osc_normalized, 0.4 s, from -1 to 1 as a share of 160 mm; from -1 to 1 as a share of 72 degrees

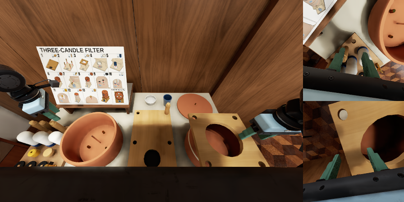R 314 -378 181, 0 0 -100, 1 100 0, 65. L 423 442 155, 1 -1 -100, -84 -55 0, 42. Base. Head 0 51. Camera 176 0 556, 63 0 -78, 0 -100 0

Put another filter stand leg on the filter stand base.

[0.000, 0.000, 0.000, 0.000, 0.000, 0.000, -0.17, -0.062, 0.323, -0.171, 0.002, -0.002, -0.130, 0.24, 0.000, 0.000, 0.000, 0.000, 0.000]
